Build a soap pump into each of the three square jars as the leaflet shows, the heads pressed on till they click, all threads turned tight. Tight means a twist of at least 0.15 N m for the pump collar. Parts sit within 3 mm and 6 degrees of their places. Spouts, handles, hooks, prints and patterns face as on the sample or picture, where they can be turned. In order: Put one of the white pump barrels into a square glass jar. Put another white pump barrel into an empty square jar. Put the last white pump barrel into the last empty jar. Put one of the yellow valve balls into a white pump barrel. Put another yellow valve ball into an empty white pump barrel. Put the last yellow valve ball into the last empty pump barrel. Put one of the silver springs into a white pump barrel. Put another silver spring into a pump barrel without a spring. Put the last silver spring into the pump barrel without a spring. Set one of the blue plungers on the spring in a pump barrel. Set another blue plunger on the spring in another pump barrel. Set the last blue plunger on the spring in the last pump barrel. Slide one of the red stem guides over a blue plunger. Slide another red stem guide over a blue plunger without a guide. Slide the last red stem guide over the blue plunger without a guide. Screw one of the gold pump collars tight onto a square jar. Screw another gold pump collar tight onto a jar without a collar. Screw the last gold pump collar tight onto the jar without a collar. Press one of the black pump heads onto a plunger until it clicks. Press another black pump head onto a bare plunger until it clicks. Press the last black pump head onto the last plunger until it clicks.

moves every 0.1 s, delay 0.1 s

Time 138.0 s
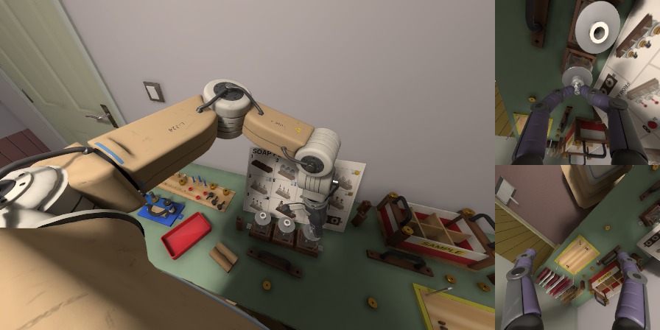C542 R602565232500600500462500593126t500426646i500574647e610490178 L553622314524597501497500600006t500512646i500489647e489534331 E538542

hold
hold
Lt500496498i500507497
Lt500501500i500501500
Lt500502500i500498500
Lt500504500i500496500
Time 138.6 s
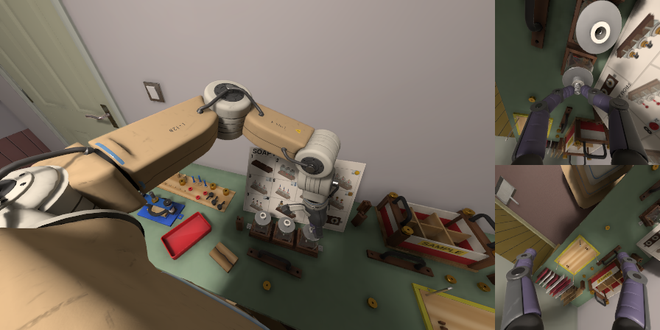C542 R602565232500600500462500593126t500426646i500574647e610490178 L553623313524597501497500600008t500513646i500488647e489534331 E538542

hold
Lt500502500i500497500
hold
L498499500
L498495500
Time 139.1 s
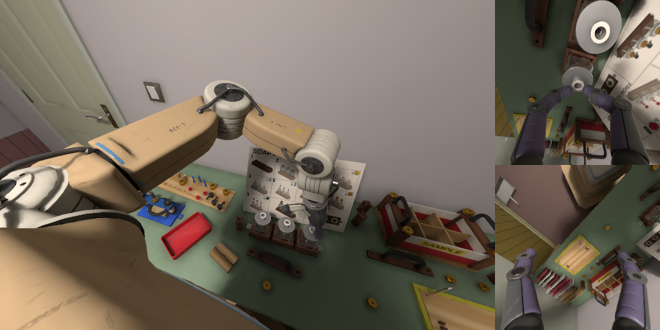C542 R602565232500600500462500593126t500426646i500574647e610490178 L553623313524597501497500600016t500516646i500484647e489534331 E538542

L498490500
L498479500e498484500
L498466500
L493457504500498500500
L483455510499495500500
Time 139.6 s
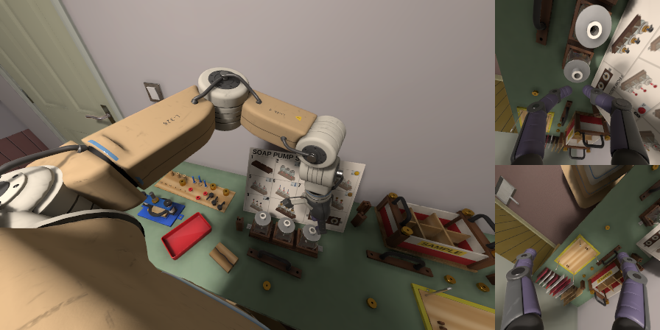C542 R602566232500600500463500593126t500426646i500574647e610491178 L552611314524597501496500600016t500516646i500484647e487526331 E538542

L472464517498492501500
L461479524498490501500
L455495528498487501500
L453505530497485501500e456504518
L454509530497484502500
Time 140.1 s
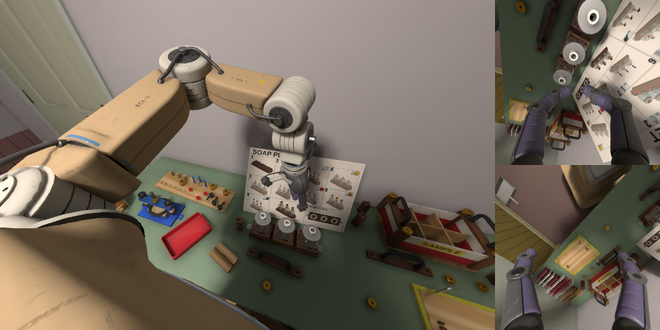C542 R602566232500600500462500593126t500426646i500574647e610491178 L535602325523597502479503598016t500516646i500484647e472521338 E538542

L454509529497483502500
L454509529497482502500
L453510529497481503500
L453510529497480503500e462506503
L454509529497479503500e463500500
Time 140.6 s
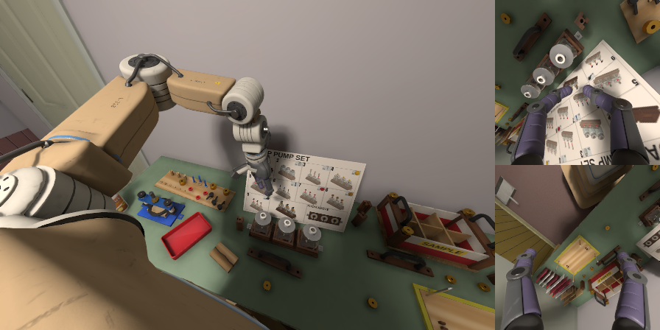C542 R602565232500600500462500593126t500426646i500574647e610491178 L509607342518598504446507584016t500516646i500484647e445525345 E538542

L454509529497479503500e466501498
L455509529497480504500e472503497
L455509529497480504500
L455508529498481504500
L454509529498481504500
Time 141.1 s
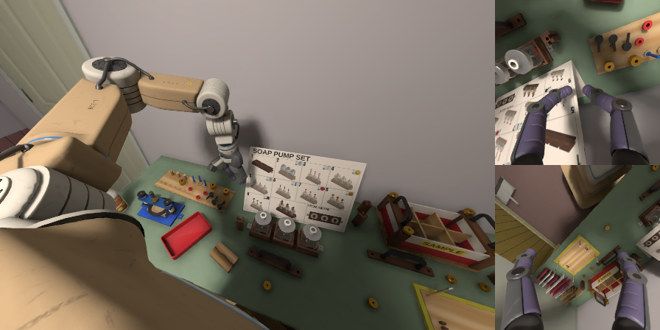C542 R602565232500600500462500593126t500426646i500574647e610490178 L488611356512599503421508561016t500516646i500484647e431526343 E538542

L454509529498481504500
L455509529498483505500
L455509529498484505500
L455512529499486504500e493504498
L456516528499487504500
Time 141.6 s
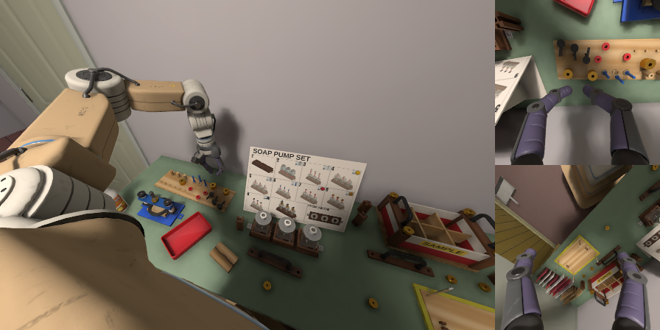C542 R602565232500600500462500593126t500426646i500574647e610490178 L462618373504600501405503531016t500516646i500484647e421531341 E538542

L463523524500489503500
L474530516500492502500
L485530509500496502500
L493523503
L499512500
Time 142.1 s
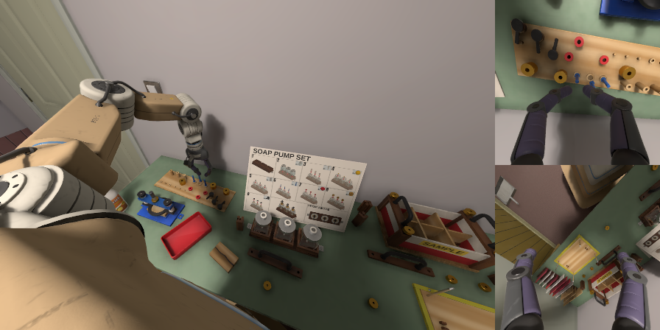C542 R602564232500600500462500593126t500426646i500574647e610490178 L450631381500600499402500519016t500516646i500484647e422536342 E538542

hold
hold
hold
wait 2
L502498498
hold
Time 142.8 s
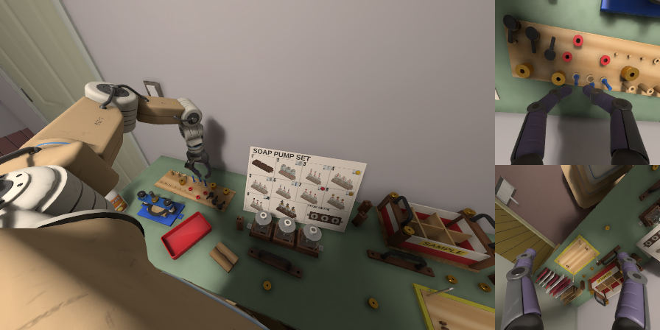C542 R602564232500600500462500593126t500426646i500574647e610490178 L450633381500600500402500519016t500516646i500484647e423538342 E538542

hold
hold
L500503499
L500508499501499500500
L500513499
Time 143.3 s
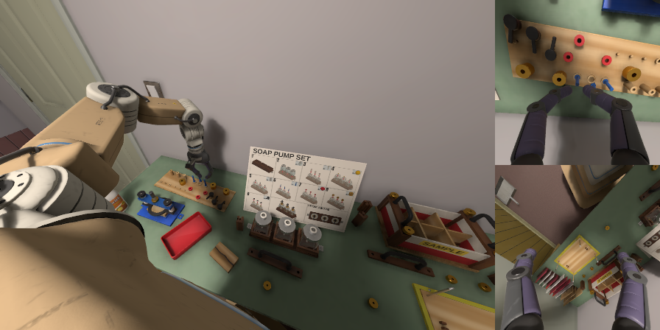C542 R602564232500600500462500593126t500426646i500574647e610490178 L450635381500600500402500519016t500516646i500484647e424539342 E538542

L500515499
L500512499
L501507499
L500503499
hold
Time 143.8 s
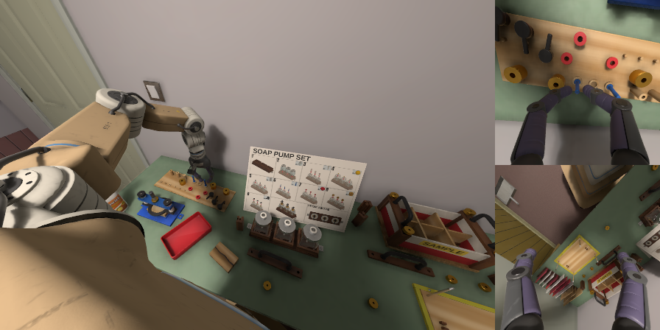C542 R602564232500600500462500593126t500426646i500574647e610490178 L450641381500600500402500518016t500516646i500484647e425542343 E538542

hold
L500498498t500495500i500506500
hold
Lt500495500i500506500
Lt500495500i500506499
Lt500495500i500506499
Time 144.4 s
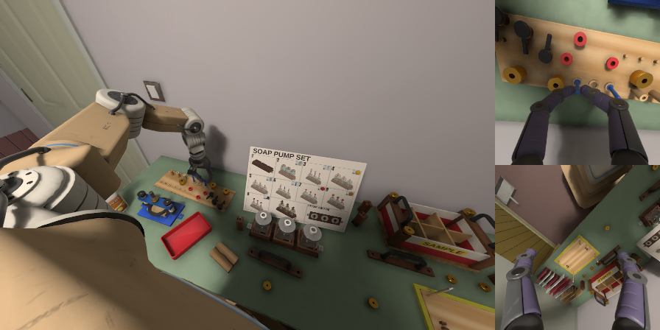C542 R602564232500600500462500593126t500426646i500574647e610490178 L450641381500600501402500518006t500512646i500489647e425542343 E538542

Lt500496498i500508497
Lt500489494i500518491
Lt500482490i500528484
Lt500481490i500529483
Lt500481490i500529483
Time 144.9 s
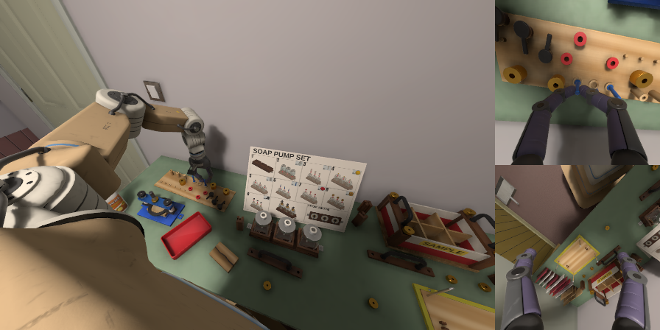C542 R602564232500600500462500593126t500426646i500574647e610490178 L450641381500600500402500518001t500509645i500491646e425542343 E538542

hold
L500498499
hold
L500497499
L500492499
L501485498
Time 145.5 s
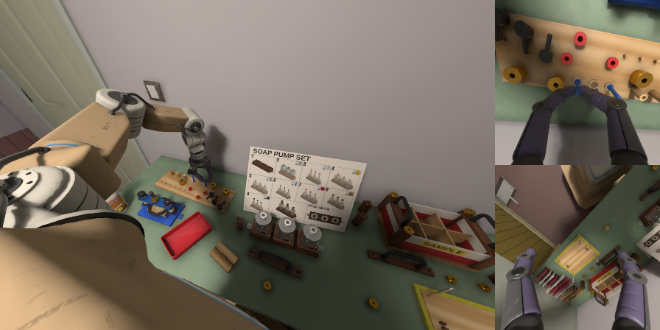C542 R602564232500600500462500593126t500426646i500574647e610490178 L450641381500600500402500518001t500509645i500491646e425542343 E538542

L508476492500502500500
L518470484500504500500
L529472475500509500500
L537478468499513500500
L541482465499518500500
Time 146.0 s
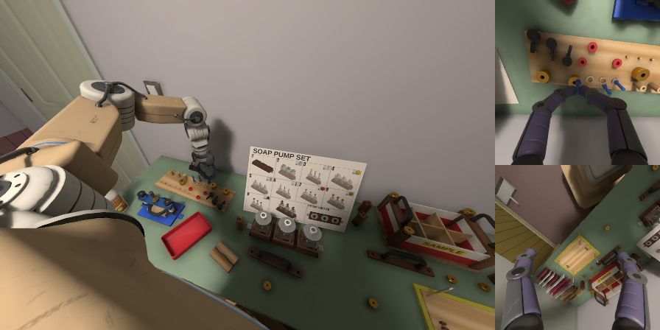C542 R602564232500600500462500593126t500426646i500574647e610490178 L459629374500600501404500527001t500509645i500491646e422536342 E538542

L541485465499520500500
L542486464499522500500e524490506
L542486464499524500500e529489506
L541486465499525500500e532488505
L542487464499526500500e538484503
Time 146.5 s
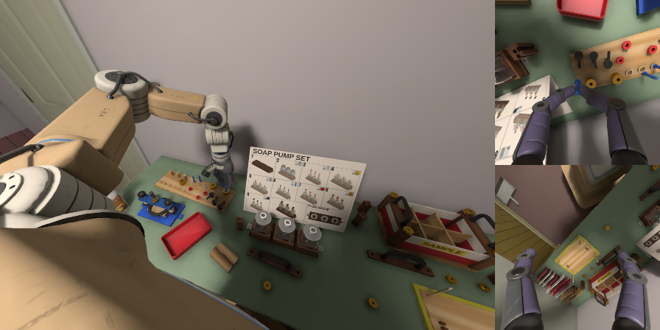C542 R602565232500600500462500593126t500426646i500574647e610491178 L481623356500600500421500562001t500509645i500491646e432532344 E538542

L541486465499525500500e539484501
L541485465499524500500e540487499
L541486465499521499500e541488496
L541487465500519499500e542490494
L538487467500515500500e542489491
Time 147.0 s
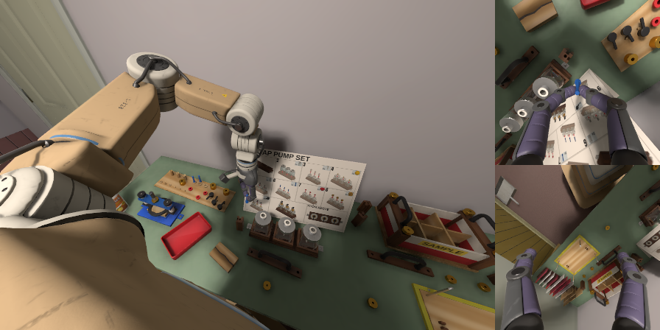C542 R602565232500600500462500593126t500426646i500574647e610490178 L502616339500600500454500589001t500509645i500491646e452525344 E538542

L534488470499511500500e539486488
L525491479e528488489
L514494488500502499500
L505497494
hold
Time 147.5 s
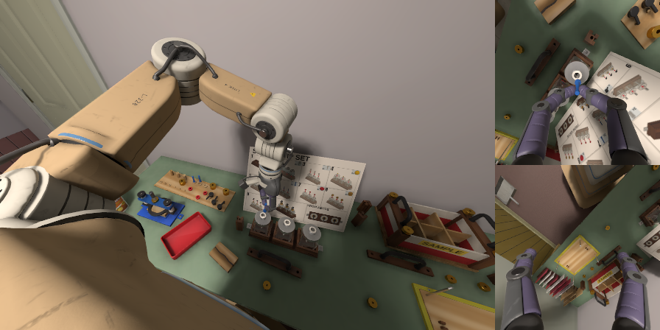C542 R602565232500600500462500593126t500426646i500574647e610490178 L516611327500600500467500594001t500509645i500491646e469519339 E538542

hold
hold
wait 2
L498500500
hold
L498499500
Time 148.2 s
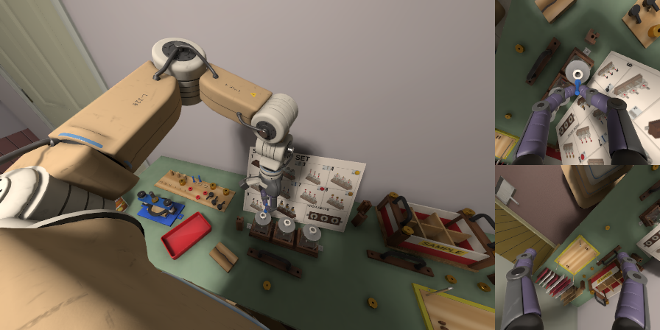C542 R602565232500600500462500593126t500426646i500574647e610490178 L516612327500600500466500594001t500509645i500491646e469519339 E538542

hold
hold
L495502498499500500500
L492505498498500499500
L493507498498500499500
L497507499
